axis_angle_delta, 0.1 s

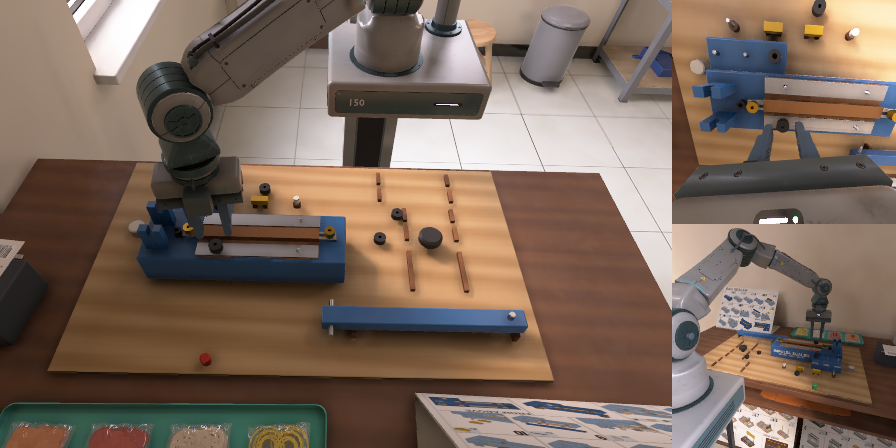R 561 -299 122, 0 0 -100, -14 99 0, 31. Base. Camera 978 -125 646, -63 2 -77, 0 100 3

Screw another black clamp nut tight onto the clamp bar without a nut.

position: -2.3 0.6 0.2; rotation: 0.00 0.00 1.00 19.0; gripper: 3.6
base: 0.0 0.0 0.0
